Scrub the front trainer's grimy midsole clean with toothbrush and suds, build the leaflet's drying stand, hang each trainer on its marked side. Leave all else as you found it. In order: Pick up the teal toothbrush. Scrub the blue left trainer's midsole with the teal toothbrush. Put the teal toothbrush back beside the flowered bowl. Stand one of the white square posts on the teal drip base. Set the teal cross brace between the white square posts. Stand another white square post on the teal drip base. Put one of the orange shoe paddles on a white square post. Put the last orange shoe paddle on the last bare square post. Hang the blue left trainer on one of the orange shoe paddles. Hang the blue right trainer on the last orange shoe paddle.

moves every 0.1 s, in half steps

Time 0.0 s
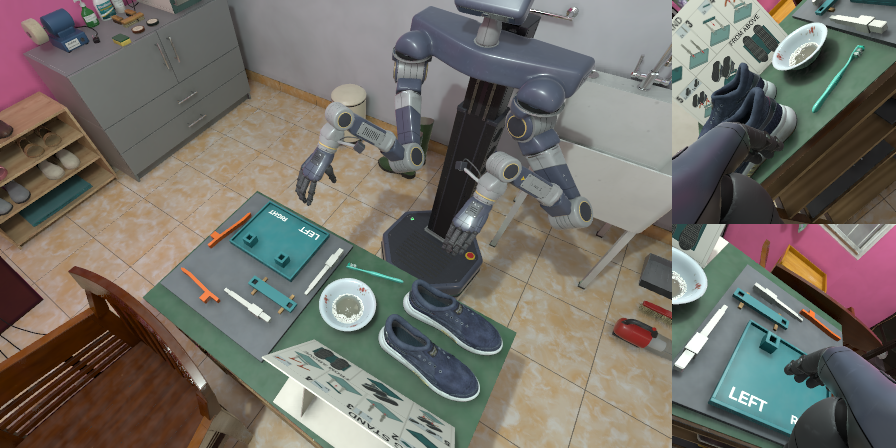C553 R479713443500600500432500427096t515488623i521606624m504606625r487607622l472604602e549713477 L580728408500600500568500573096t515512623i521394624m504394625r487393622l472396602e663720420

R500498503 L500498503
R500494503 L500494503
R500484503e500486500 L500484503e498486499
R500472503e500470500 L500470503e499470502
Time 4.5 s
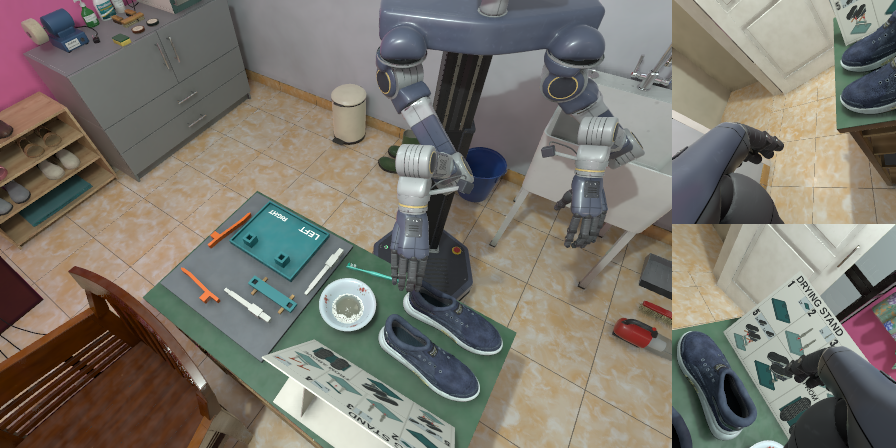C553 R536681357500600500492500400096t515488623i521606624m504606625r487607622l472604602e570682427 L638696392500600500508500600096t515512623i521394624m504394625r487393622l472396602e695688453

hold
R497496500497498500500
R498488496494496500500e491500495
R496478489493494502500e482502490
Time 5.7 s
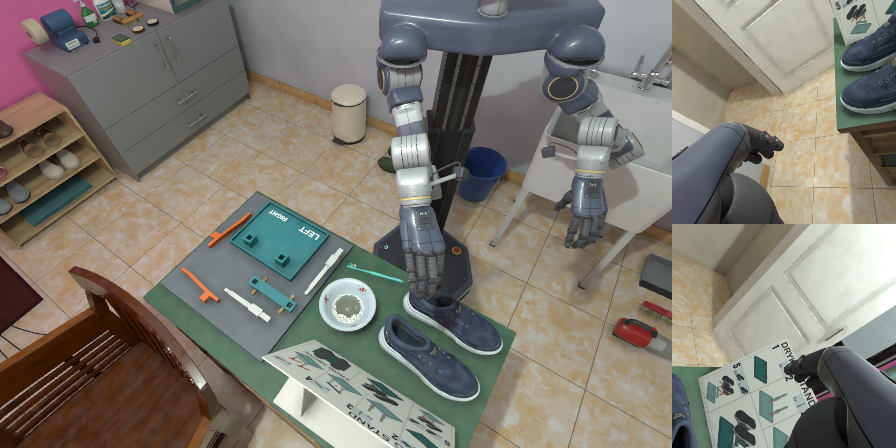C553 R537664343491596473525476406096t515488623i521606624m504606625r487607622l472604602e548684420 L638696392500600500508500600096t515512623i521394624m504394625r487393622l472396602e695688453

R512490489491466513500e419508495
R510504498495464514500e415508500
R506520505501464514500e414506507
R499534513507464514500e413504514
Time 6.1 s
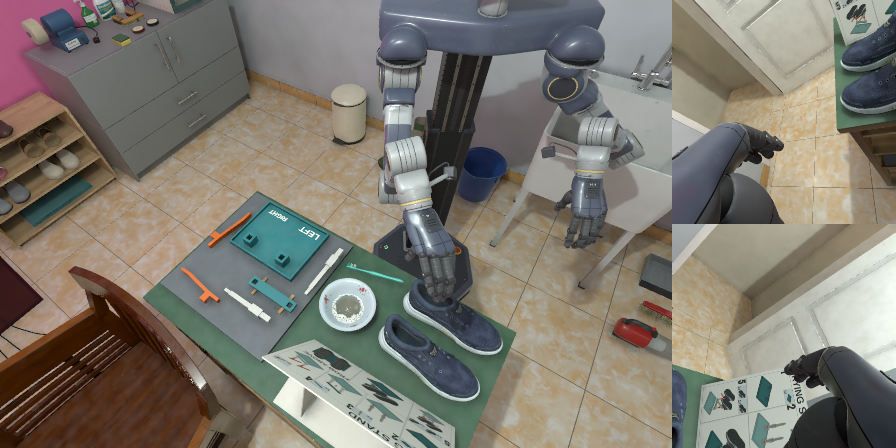C553 R539665341488594468552478417096t515488623i521606624m504606625r487607622l472604602e530685420 L638696392500600500508500600096t515512623i521394624m504394625r487393622l472396602e695688453

R496548520509464514500e413502520
R491560529514466512500e415502527
R485568535519468509500e420500531
R481572542522472506500e426498533
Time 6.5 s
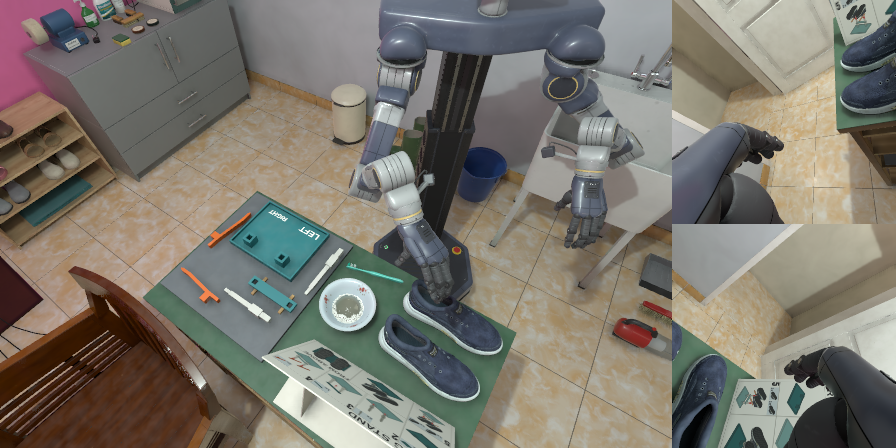C553 R538678347487596475573492432096t515488623i521606624m504606625r487607622l472604602e511686426 L638696392500600500508500600096t515512623i521394624m504394625r487393622l472396602e695688453

R479572548523474501500e431498536
R478570550523476499500e440498538
R479566551522480496500e446498538
R479560551524484494500e453496536
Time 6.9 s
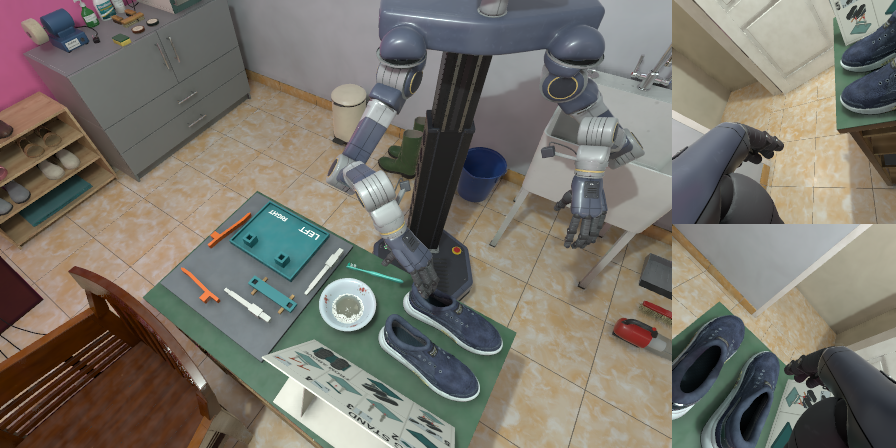C553 R534694358490599489584503446096t515488623i521606624m504606625r487607622l472604602e497686435 L638696392500600500508500600096t515512623i521394624m504394625r487393622l472396602e695688453

R481552549521488494500e463496534
R484542545517490493500e469496529
R488536538515492492500e476498524
R491526529512496495500e483498517
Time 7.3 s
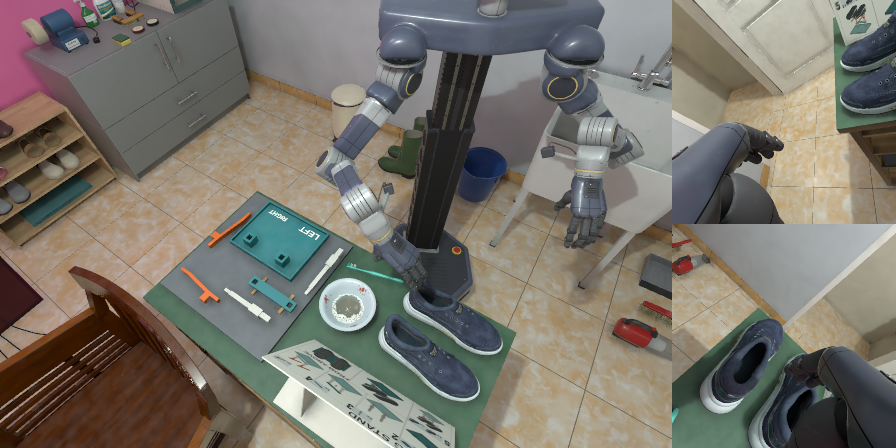C553 R530704368495600502588505454096t515488623i521606624m504606625r487607622l472604602e490686442 L638696392500600500508500600096t515512623i521394624m504394625r487393622l472396602e695688453

R494516522508498497500e488498511
R497508513505498497500e495498506
R499502507e499498502
hold
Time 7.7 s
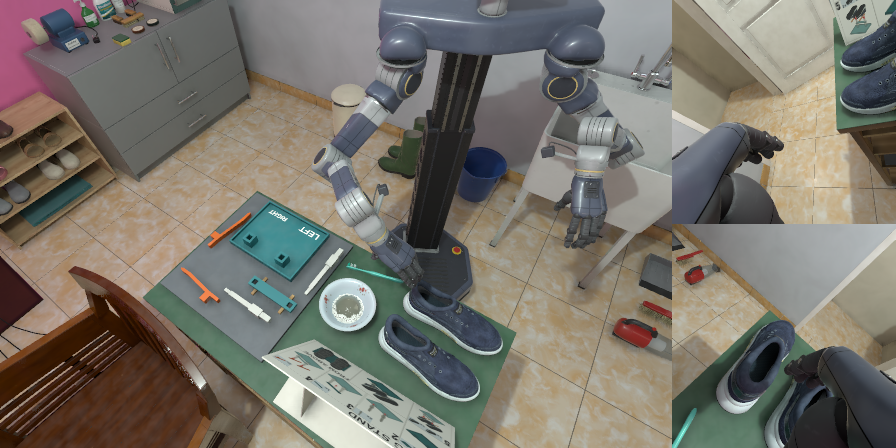C553 R530707371498600507589505455096t515488623i521606624m504606625r487607622l472604602e489685444 L638696392500600500508500600096t515512623i521394624m504394625r487393622l472396602e695688453

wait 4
R500498503
hold
hold
R499502507502494504500t500505501i500496501m500495500r500495500l500497502 L487504494500504503500t500496501i500504501m500505500r500505500l500503502
R499508513503486508500t500512501i500488501m500488500r500488500l500491505 L470512482502508507500
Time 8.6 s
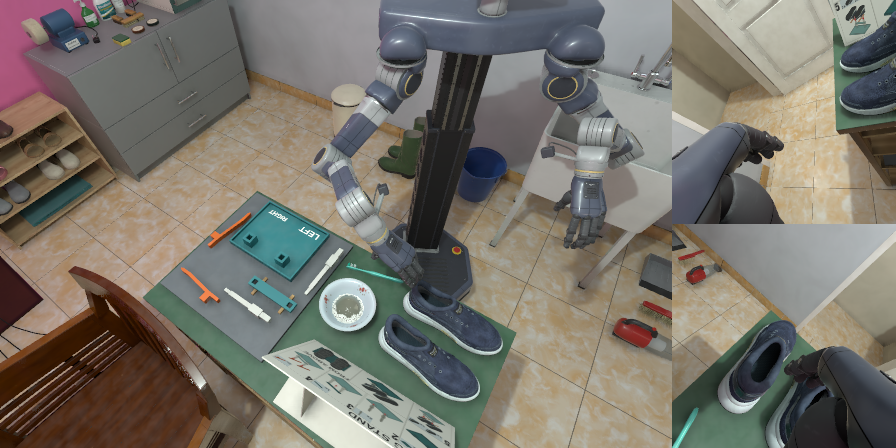C553 R530707371496600507590507457096t515489623i521605625m504605625r488606622l472604603e489685444 L637696391499600500510500600096t515511623i521395625m504395625r487394622l472396603e695688452

R500518521507474514500i500488501m500488500r500488500 L451518468504514511500i500504501m500505500r500505500l500503502
R501526535508464521500t500513500i500488500m500488500r500488500l501491504 L433520455505518515500t500494501i500503501m500500501
R503530554510458525500t500512500i500489500m500488500r500488500l501490503 L423518448505518518500t500499500i500501500m500501500
R504532568509454526500t500513500i500489500m500488500r500488500l501490502 L416518447504518517500e471498442
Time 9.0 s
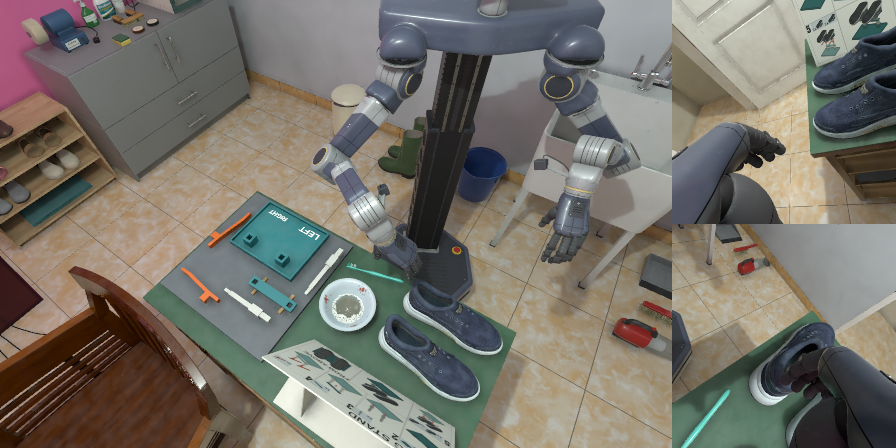C553 R529712379480597510596522481069t515505624i521588626m504590625r488590622l473592608e488683442 L623700382489599505522497598091t515505625i521400626m504398626r488399622l472399604e690690443

R503534575504450525500t500514500i500489500m500488500r500488500l500488501e491500513 L416516447504518517500e469492441
R502534576503448521500t500512500i500489500m500488500r500488500l500488500e476490519 L416514447504518517500e465494443
R499536574501448517500t500504500i500498500m500499500r500495500l500495500e467478519 L416514445503520518500e461494444
R496538568502448513500t501514498i500492499m500496499r500495500l500495500e469476518 L416518445503520518500e458492447
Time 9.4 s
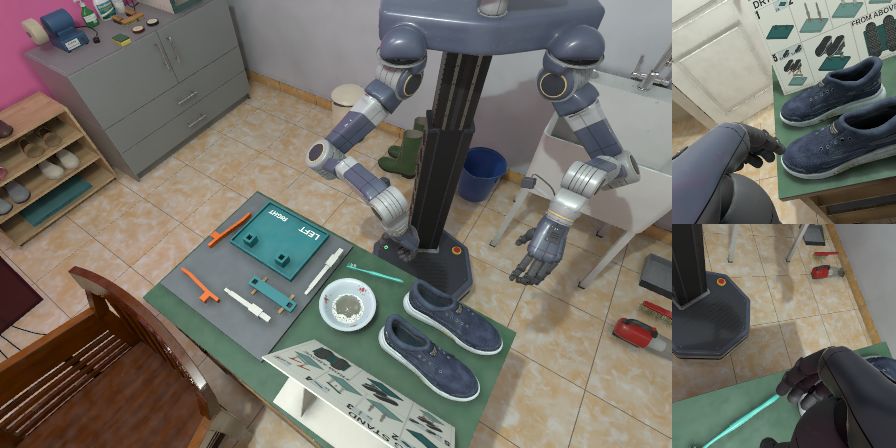C553 R529720394461592500590538519042t515519624i521576626m504576625r488576622l473578609e484682446 L604704370478597512536497593093t515507624i521400625m504400625r488399622l472399604e682688430

R492540554502446507500t500502500i500497500m500497500e480488517 L417522443504520520500
R488540538503444500500t501509498i500492499m500494499 L418526444504520520500
R483538520508446494500t499496501i500500501m500498500 L421534447504518520500
R479538503512448489500i500501500m500499500 L427544449504516517500
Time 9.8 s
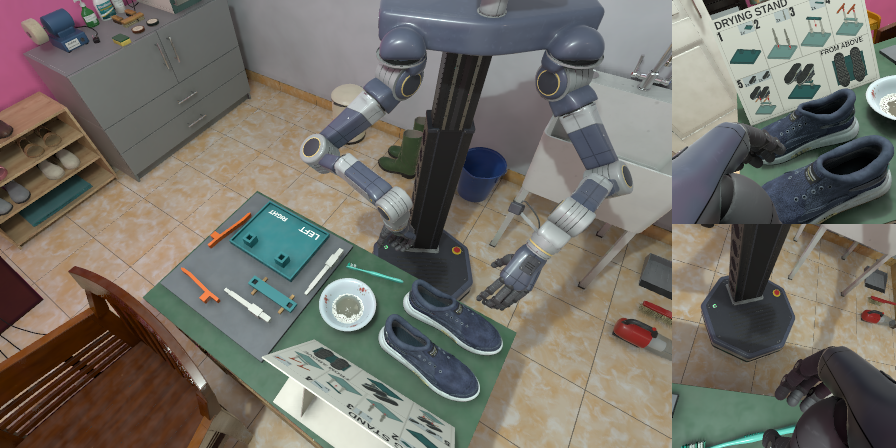C553 R527729402463592486574538555031t516526623i521571625m504573625r488573622l473575609e481680450 L585710358468592521551498586093t515507624i521400625m504400625r488399622l472399604e671686420

R478538486515448486500 L441556459502510510500
R477536472519450485500t500498500 L456564472
R479534466524452484500 L475556486
R482534466526454486500 L493540496e490506502
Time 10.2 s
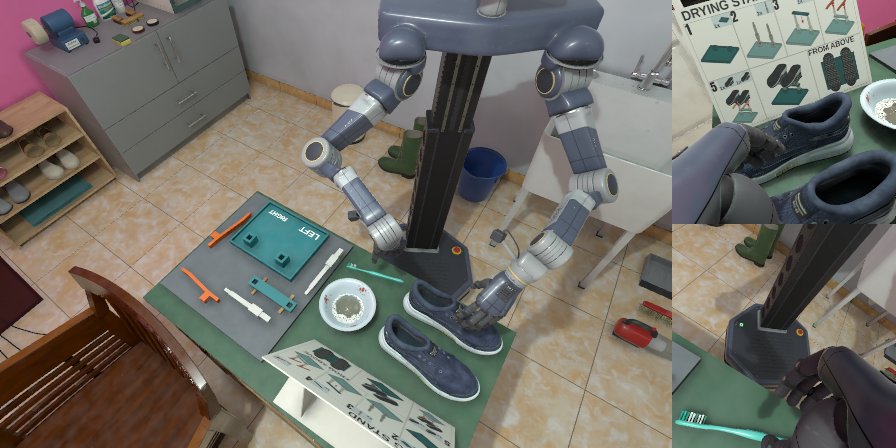C553 R522738397479597489550520584037t515521624i521573625m504573625r488573622l473575609e483678442 L574723351465591524555499584093t515507624i521400625m504400625r488399622l472399604e661688416

R490530472525460487500 L501520498
R493524481522466490500 L504504501
R495516490517476493500
R498510499511486496500
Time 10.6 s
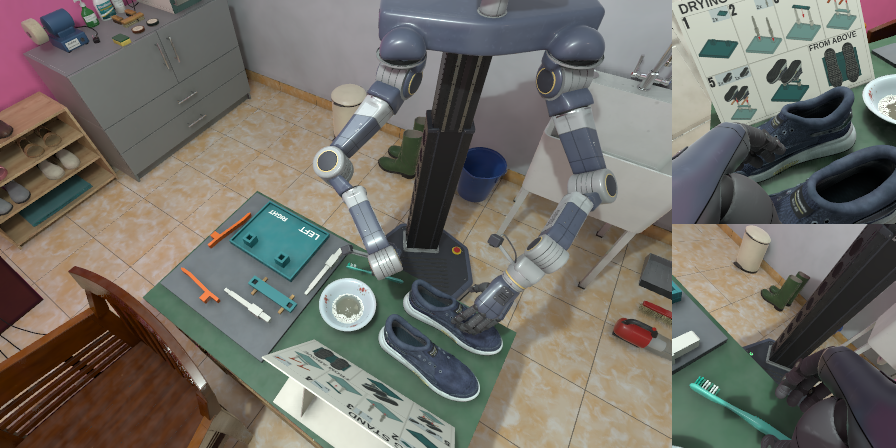C553 R520744393488599502528501596037t515521624i521573625m504573625r488573622l473575609e491676431 L574726351465591523554500584093t515507624i521400625m504400625r488399622l472399604e662688417

R502506501506492500500 L500498503
hold
R500498503499500502500
hold
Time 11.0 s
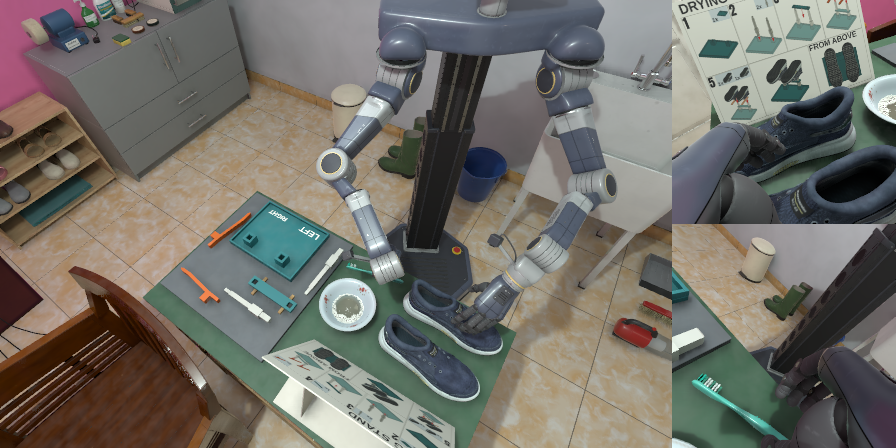C553 R520745393489599504525499597037t515521624i521573625m504573625r488573622l473575609e493676430 L574726351465591523554500584093t515507624i521400625m504400625r488399622l472399604e662688417

hold
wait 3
L502496504
hold
hold
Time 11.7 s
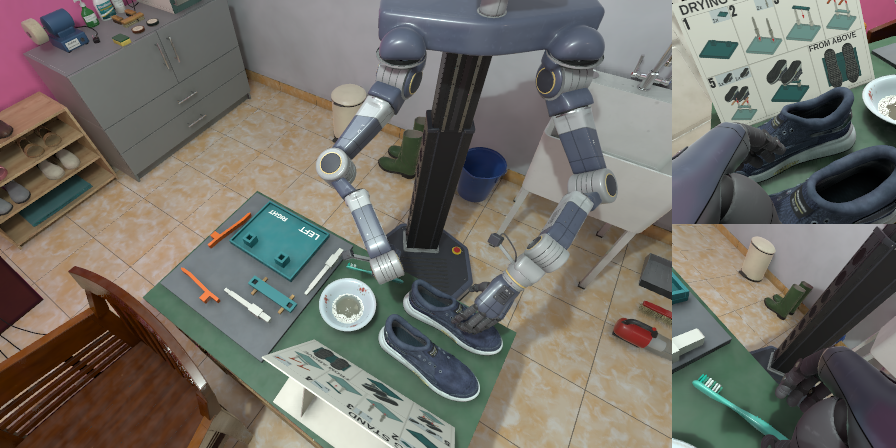C553 R520745393488599504525499597037t515521624i521573625m504573625r488573622l473575609e493676430 L574725351465591523554500584093t515507624i521400625m504400625r488399622l472399604e662688417

hold
R502516504t500504500i500495500m500496500r500495500l500495500
R502532504
R502536504t500504500i500495500m500496500r500495500l500495500
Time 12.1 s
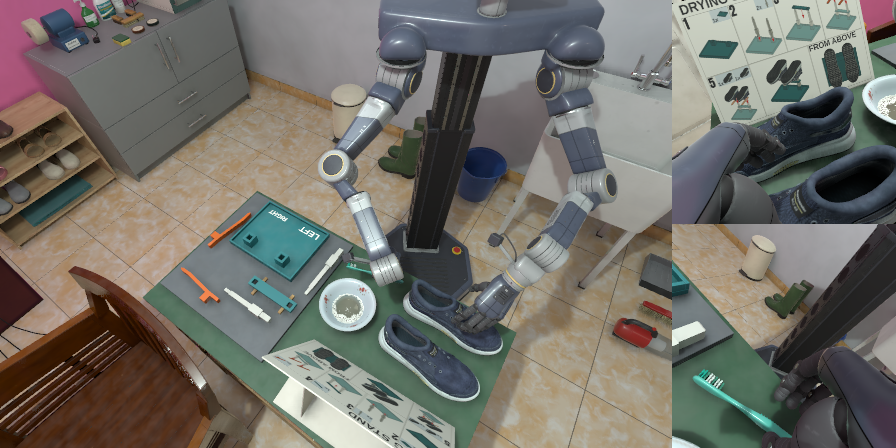C553 R520749393488599504525499597030t515524624i521569625m504569625r488569622l473571609e494677430 L574725351465591523554500584093t515507624i521400625m504400625r488399622l472399604e662688417

R502534504t500504500i500495500m500496500r500495500l500495500e514506493
R503532503i500495500m500496500r500495500l500495500
R502524501t500503500i500495500m500496500r500495500l500495500
R500512503t500504500i500495500m500496500r500495500l500495500
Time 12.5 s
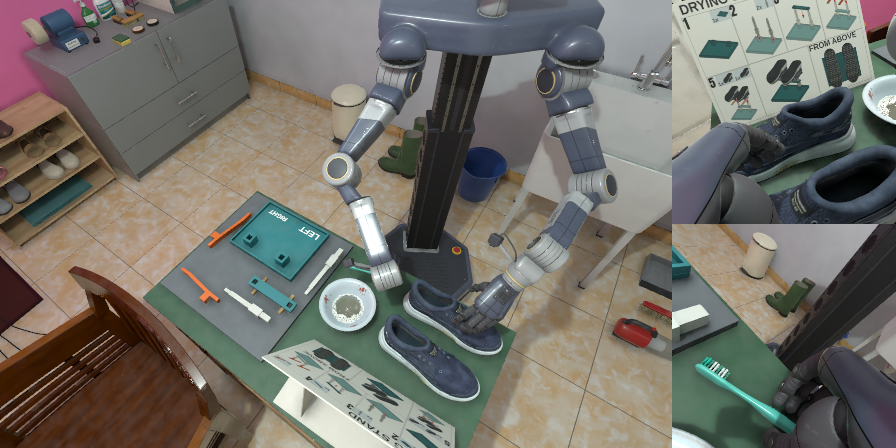C553 R520756393488599504525499597021t515528624i521563625m504565625r488563622l472565609e497679429 L574725351465591523554500584093t515507624i521400625m504400625r488399622l472399604e662688417

Rt500504500i500495500m500496500r500495500l500495500
Rt500504500i500495500m500496500r500495500l500495500
Rt500504500i500495500m500496500r500494500l500495500
Rt500504500i500495500m500496500r500494500l500495500
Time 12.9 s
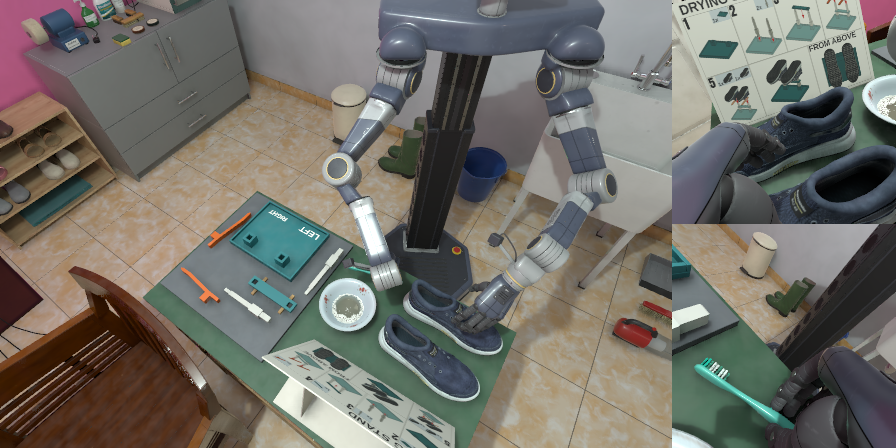C553 R520756393488599504525499597011t515533624i521557626m504560625r488557622l472559609e497679429 L574725351465591523554500584093t515507624i521400625m504400625r488399622l472399604e662688417

Rt500504500i500495500m500496500r500494500l500495500
Rt500499500i500499499m500496500r500495500l500495500
Rt500499500i500500499m500496500
R502498501500502500500m500496500r500499499
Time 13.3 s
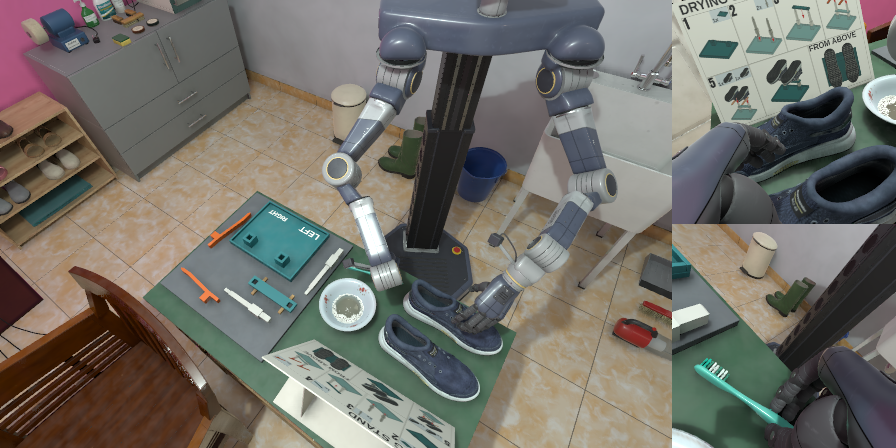C553 R520756393488599504525499597009t515532625i521556625m504555625r487552622l472553609e497679429 L574725351465591523554500584093t515507624i521400625m504400625r488399622l472399604e662688417

R502488501498510499500m500496500
R500476503497520497500t500503499m500501500r500499500
R497474503497536495500t501515496i499494498m500498499r500499500
R496476502497550495500t502528489i499487495m500495497r501497499
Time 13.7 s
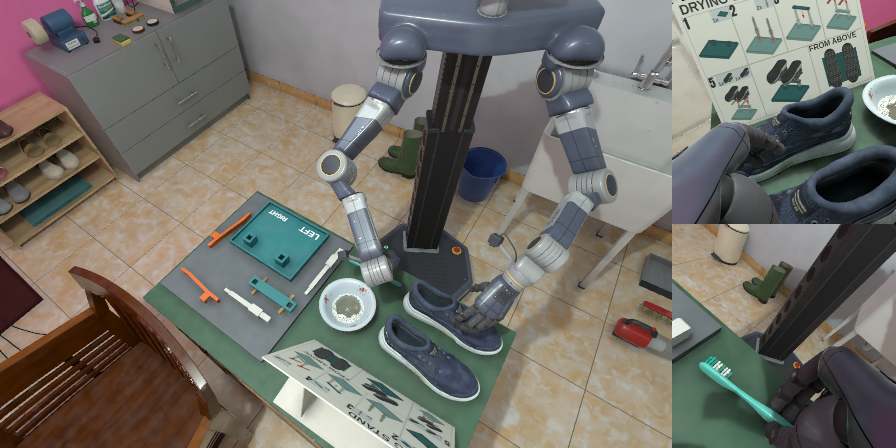C553 R520751393492600504545500589006t516535624i521556625m504554625r487551622l472553609e493679432 L574725351465591523554500584093t515507624i521400625m504400625r488399622l472399604e662688417

R496478499495556493500t504534484i499482492m500491495r501495498e471506533
R496478499495556493500i499481491
R493478499494556495500t503531485i499480491m501490495r501495498l500499500
R493478496494556495500i499479491
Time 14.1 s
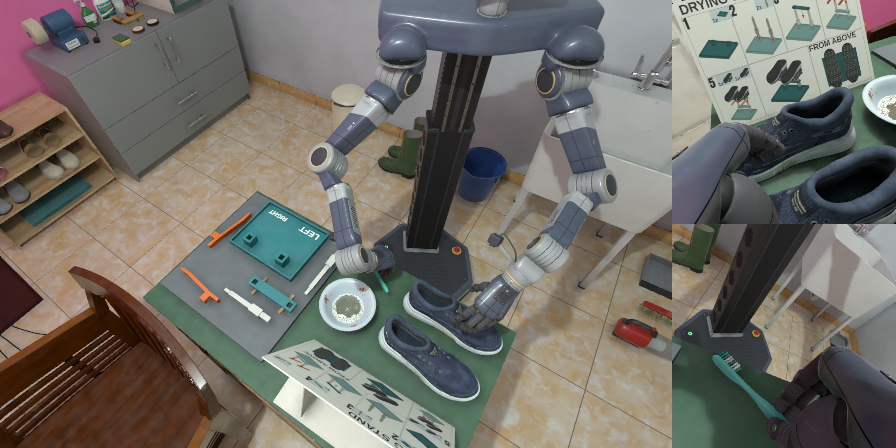C553 R519747392498600502578501562002t517538623i516557625m503553624r488548620l472553609e486682442 L574725351465591523554500584093t515507624i521400625m504400625r488399622l472399604e662688417

R490474494494556495500t502530486i503478491r500498499
R488474495493556496500t501530486i504477490m501492496e481516555
R487474494491556495500e484516558
R487472494491556495500t500529486e490518557
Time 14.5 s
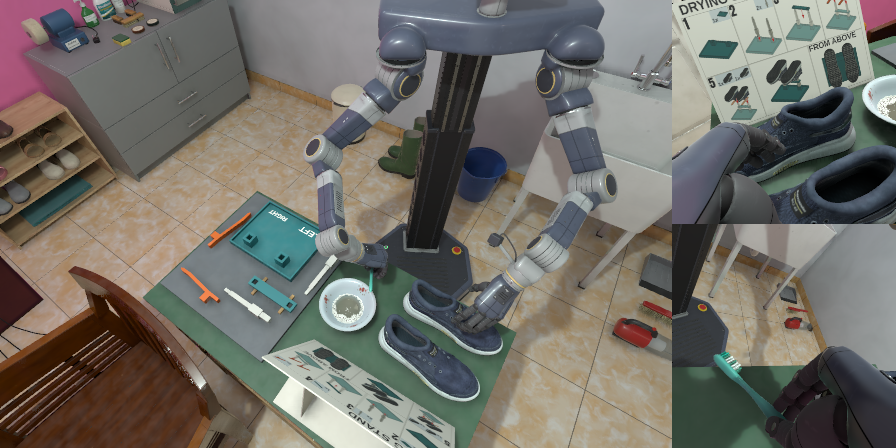C553 R516741390501600497597499523003t518538624i518557626m503553624r488548620l472552609e482686455 L574725351465591523554500584093t515507624i521400625m504400625r488399622l472399604e662688417

R484470491493556496500e494518556
R484472488491556498500
R482470487490556499500t499529486r500499500
R482468487492556501500 L502502501
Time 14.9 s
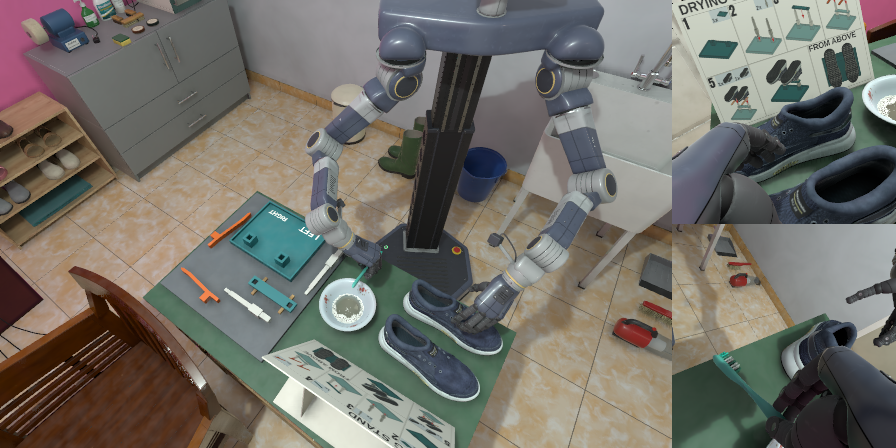C553 R512735387500599490598498480003t517538624i518557626m503553624r488548621l472552609e482690468 L574725351465591523554500584093t515507624i521400625m504400625r488399622l472399604e662688417

R481468486492556501500 L503514503
R478468483492556501500t498529486i502476489r500500499e511514539 L502528504
R476468482490556502500e511512533 L502536504
R475468480490556505500 L500538503
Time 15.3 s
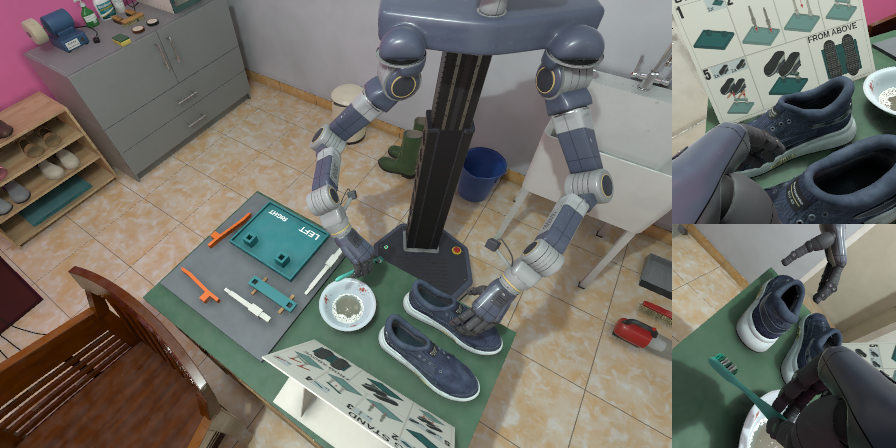C553 R506728382493599485581497441003t516537624i519557626m503553625r487550621l472552609e485694477 L574732351465591523554500584093t515507624i521400625m504400625r488399622l472399604e661690418

R474468478489556506500 L502536501
R473468476489556506500 L502532501
R470468474491554511500 L500532503
R468470472491554513500 L500530503
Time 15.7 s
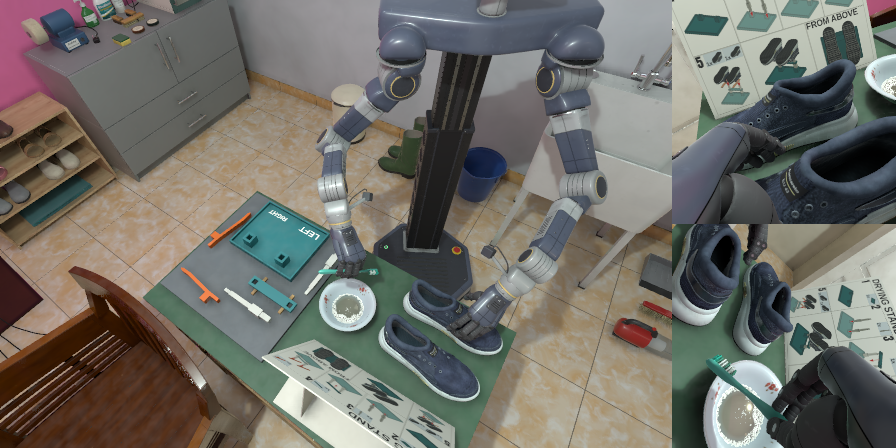C553 R498721376479596484549496413003t516537624i519557626m503553625r487550621l472552609e489697479 L574740351465591523554500584093t515507624i521400625m504400625r488399622l472399604e659692419

R470472471491554516500 L503530503
R470476471493554520500t498529486i501477489 L503526503
R470486471495550527500 L502514501
R473496471496546531500
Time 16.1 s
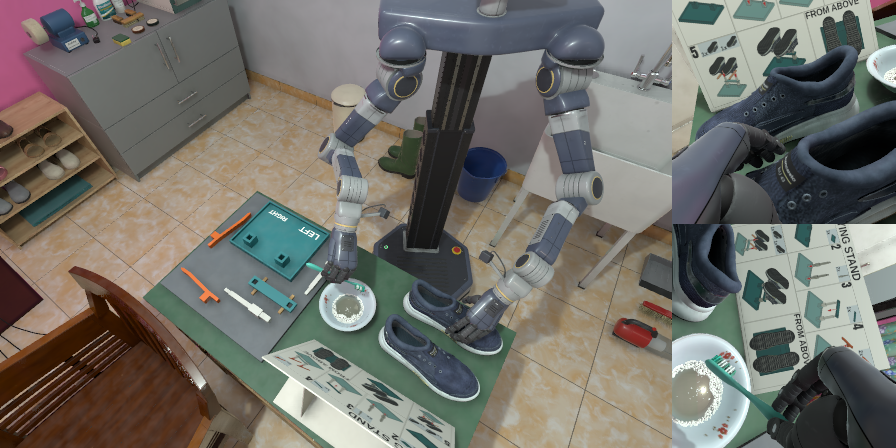C553 R490717370459591491513496401003t516537624i519557626m503553625r487550621l472552609e491699472 L574744351465591523554500584093t515507624i521400625m504400625r488399622l472399604e657693420

R479508476501540535500e505494443
R486518482504532535500e505492446
R494520489505522531500
R500516497504512522500t497529486m501490495
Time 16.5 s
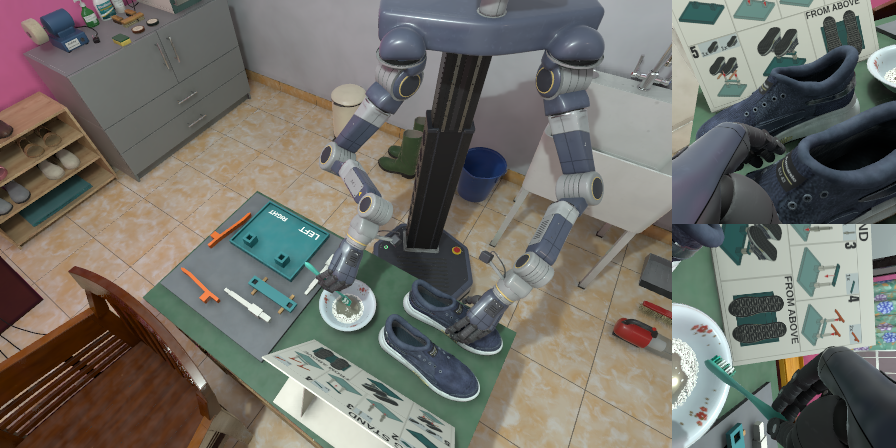C553 R486720366438579504492499400003t516537624i519557625m503553625r487550621l472552609e492698462 L574744351465591523554500584093t515507624i521400625m504400625r488399622l472399604e658693420

R502508501
R503504503502500504500
hold
hold
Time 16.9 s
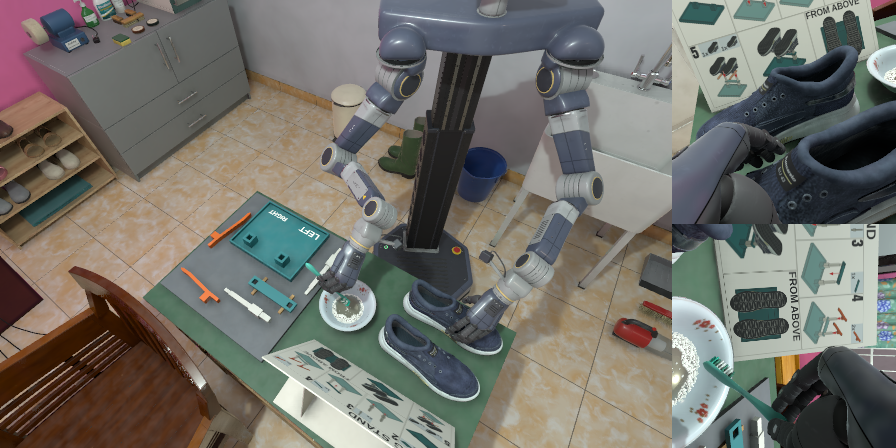C553 R487721366436576506491500400003t515537624i519556625m503553625r487551621l472552609e493698460 L574744351465591523554500584093t515507624i521400625m504400625r488399622l472399604e658693420

R502518501 Lt500495500i500504500m500504500r500504500l500503502
R503540503 Lt500494500i500505500m500505500r500505500
R505552504 Lt500494500i500505500m500505500r500505500l500503502
R505554504 Lt500494500i500505500m500505500r500505500
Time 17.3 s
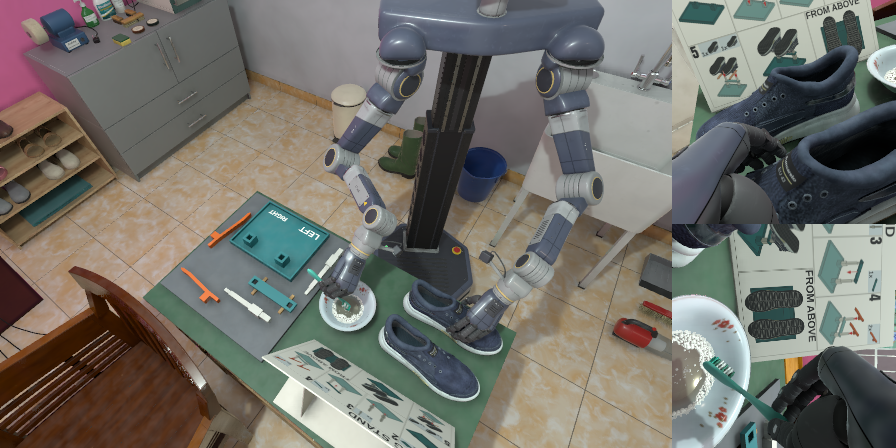C553 R487730366436576506491500400003t515537624i519556625m503553625r487551621l472552609e495700462 L574744351465591523554500584081t515501624i521405625m504405625r488404622l472402606e658693420

R506550505 Lt500494500i500505500m500505500r500505500l501503501
R508542507e508506509 Lt500497500i500505500m500505500r500505500l501505502
R507524514 Lt499500500i500505500m500505500r500500501l500506502
R506502521 Li500505500m499500500l500506501
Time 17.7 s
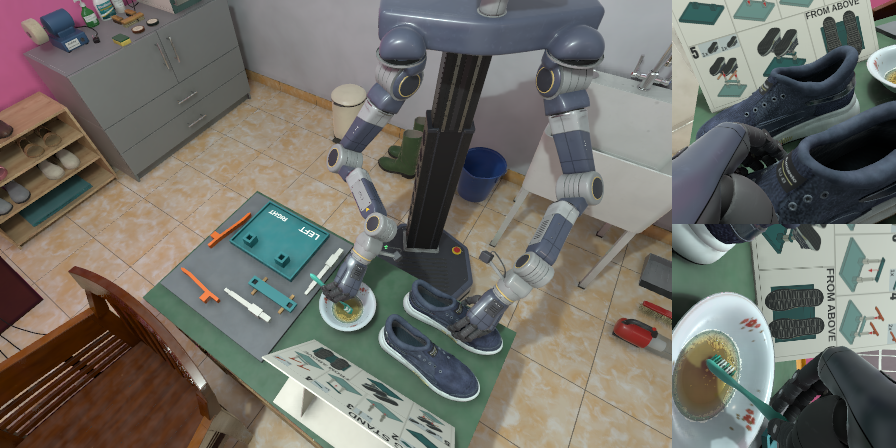C553 R488738368436576506491500400003t515537624i519557625m503553625r487551621l472552609e498702465 L574744351465591523554500584076t516501624i521411625m504409625r488406622l473410609e658693420

R504478520 Li500505500m500499500r500499500l499500500
R501456511 Li500505500r500499499
R503438508 Lt500491501i500503500m500502500l500498499
R512426513498500499500 Lt500477501i500510500m500507500r500502500l500501500
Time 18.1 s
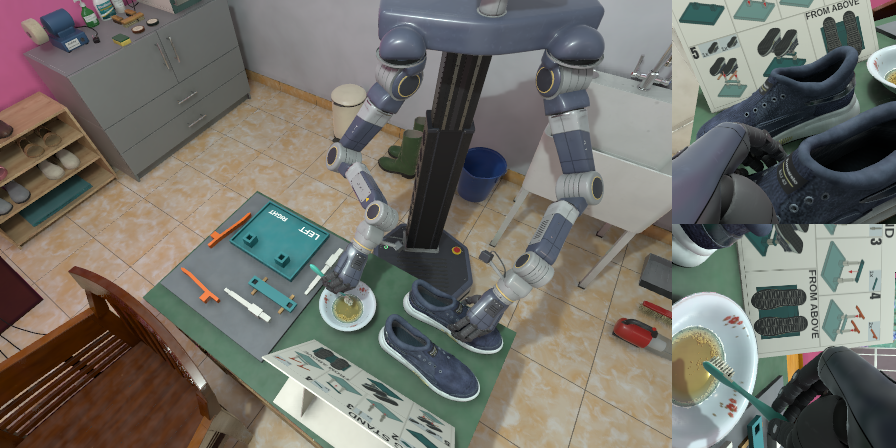C553 R489727371436577505491499400003t515537624i519556625m503553625r487551621l472552609e497702466 L574744351465591523554500584075t516501624i521413625m504409625r487405621l473411609e658693420

R535428530495504493500t497529486r501498500e495496493 Lt501463497i500517499m500510499r500505501
R558440549492508488500e510508504 Lt501460496i499519499m500510499r500506501
R575464560486514480500e536526523 L502502501t501460495i499520498r500505500
R581490566480518474500r500495498e559538541 L502504501m500510499r500504500l499501501
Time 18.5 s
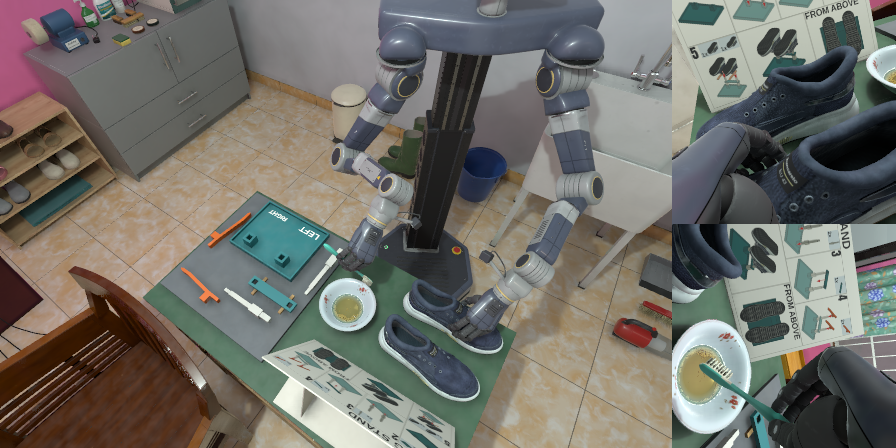C553 R502717381446584502483492402003t514536624i519556625m503554625r487552622l472552609e500705469 L574744351465591523555500584071t516499625i521414625m504411625r487408622l473411609e658693420

R581512563480520474500e577542557 L502508501
R579526559481518476500e581534566 Lr500504500
R574532549484514478500e536512553 L502510501l500503501
R566536540487512481500r501497499e485494529
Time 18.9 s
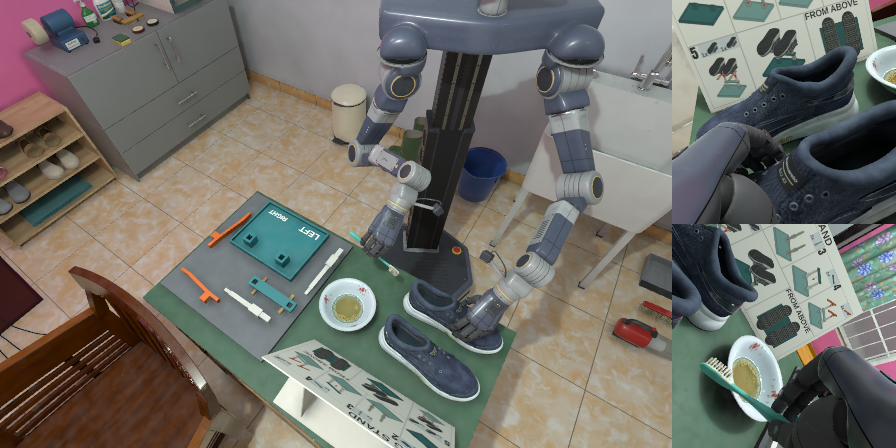C553 R520723392461592495470482406003t514536624i519556625m503554625r486551622l472552609e514711482 L574744351464591523555500584071t516499624i521414625m504411625r487408622l473410609e657693420

R563544537487514481500e467488516
R569554537486514480500e463486505
R576562535484514478500e465486491
R580566527484516476500e476490476
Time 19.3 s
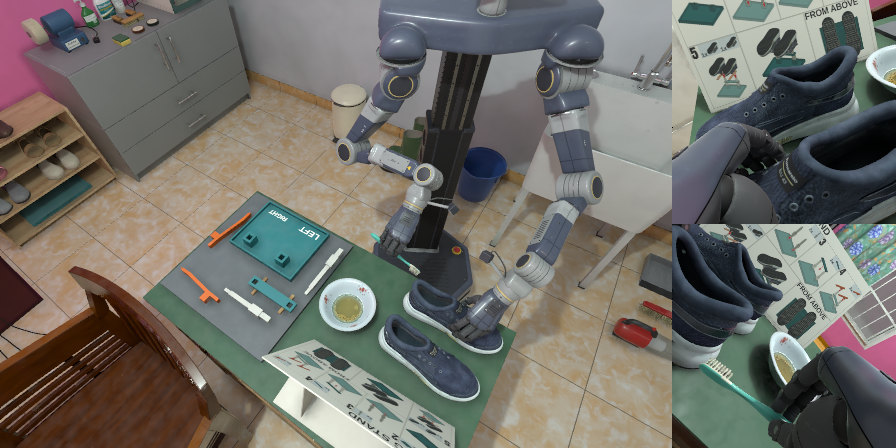C553 R536735399475596487457477413003t514536624i519556625m503554625r487552623l472552609e505708483 L574744351465591523555500584071t516499624i521414625m504411625r487408622l473410609e657693420

R579566516481518473500e497498470
R577562501478518470500e520510475
R575554484481516473500e541518477 Lt499461495l501502501
R573542465490510484500e576528489
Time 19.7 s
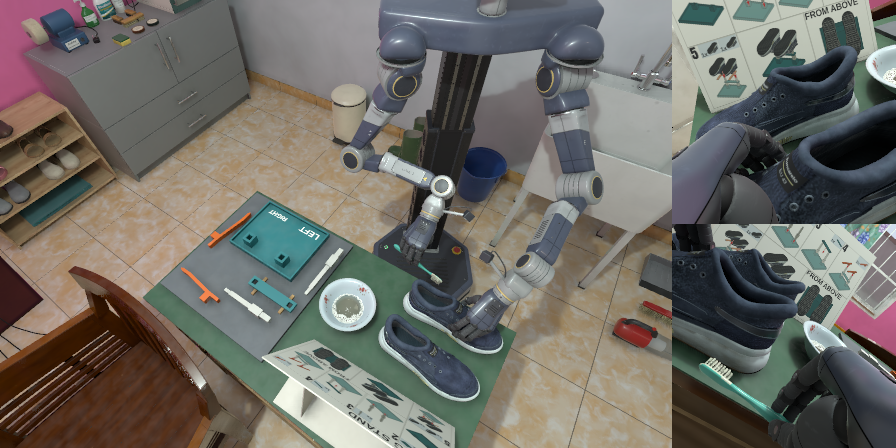C553 R554748397491596475442475423003t514536624i519556625m503554625r487552623l472552609e508709477 L574744351465591523555500584071t516499624i521414625m504411625r487408622l473411609e657693420

R564530458497504495500e603530513
R549522466
R533514478
R513506488 L500508503
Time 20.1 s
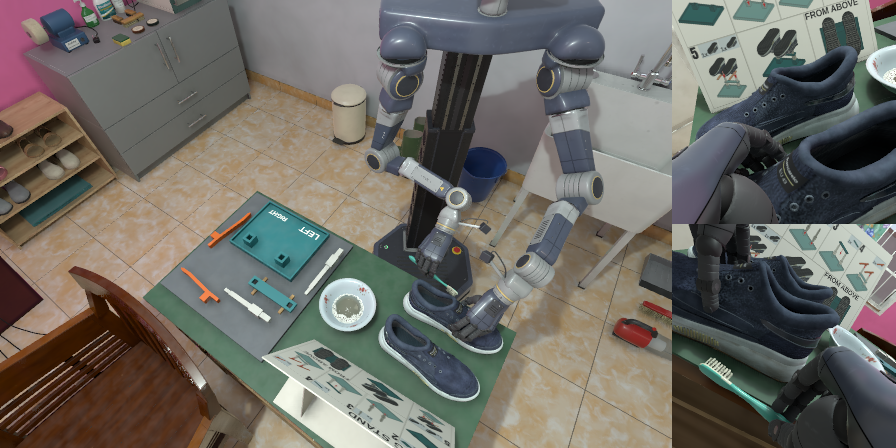C553 R564753391491597475441475423003t514536624i519556625m503554625r487552623l472552609e529714481 L574744351464591523555500584071t516499624i521414625m504411625r487408622l474411609e657693420

R501500496
Rt498529487r501495498
hold
R507498492
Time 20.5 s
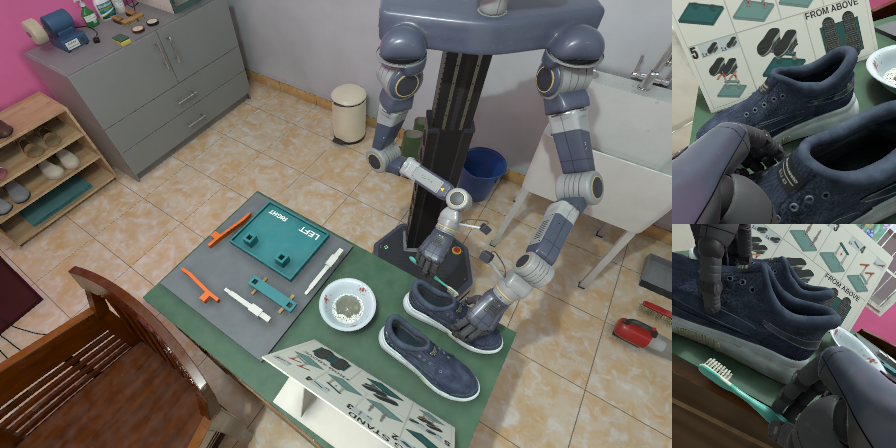C553 R564753390491596475441475423004t514536624i519555625m503553625r487551622l472552609e530714482 L574744351465591523555500584071t516499624i521414625m504411625r487408622l474411609e657693420

R529500473502498501500
R551504454i500480490r501497498 Lt498460495r501504500l499502501
R559502448503498503500e644476499
R557500444i499481491r501496498
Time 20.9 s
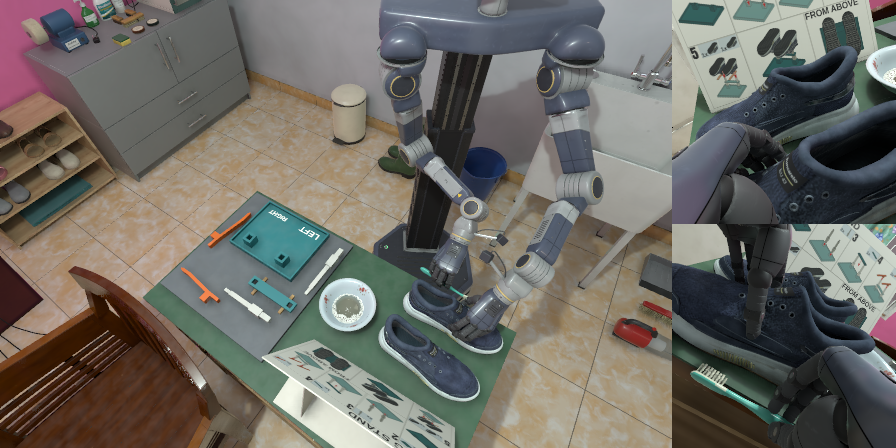C553 R574753380490597478442476422004t513534624i523553624m503553625r487553623l472552609e557712485 L574744351464591523555500584071t516499624i521414625m504411625r488408622l473411609e657693420

R554500444500498503500t500532486i497487494r501494497
R541498451t501532485i496490495e573468463
R500498463499498502500e540480479
R461500487i498485493
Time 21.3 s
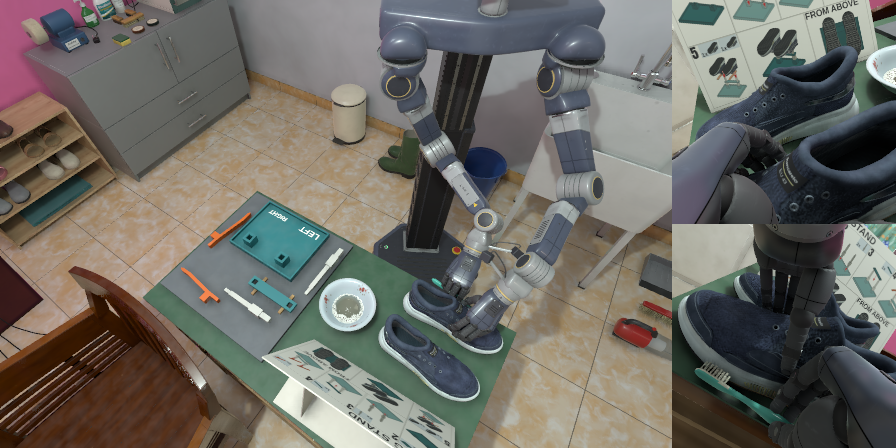C553 R579754371489597478444476421004t512535624i521554624m503553625r486553622l472552609e572705478 L574744351464590523555500584071t516499624i521414625m504411625r488408622l473411609e657693420

R436500518t501531486i499482491
R420500539
R411502544 Lt496462495m501510499l501503501
R416502538e379532519
